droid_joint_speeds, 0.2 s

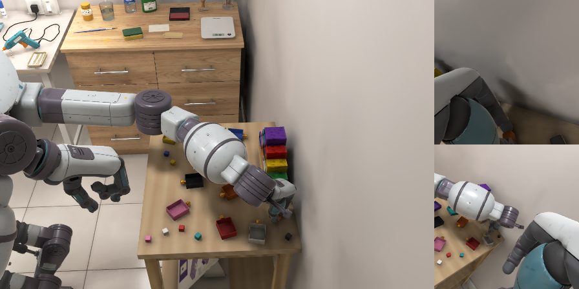R joints 153 72 -62 117 106 -97 28, 545 -315 1208, 0 1 -100, 91 42 0, 11, tips 21 35 153, 23 80 154, 9 54 92. L joints 124 1 -82 58 45 -103 100, 954 -83 823, 0 0 -100, -65 -76 0, 1, tips 21 -42 153, 24 -73 155, 9 -54 86. Torso joints 238. Base. Camera 744 -831 1834, 3 72 -69, 100 -5 -1

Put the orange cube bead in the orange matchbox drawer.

[0.00, 0.00, 0.00, 0.00, 0.00, 0.00, 0.00, 0.90, 0.000, 0.000, 0.000, 0.000, 0.000, 0.000, 0.000, 0.000, 0.000, 0.08, 0.00, 0.06, 0.00, 0.02, -0.08, -0.05, 1.00, 0.000, 0.000, 0.000, 0.000, 0.005, 0.000, 0.000, -0.002, -0.013, 0.000, 0.000, 0.000, 0.00]
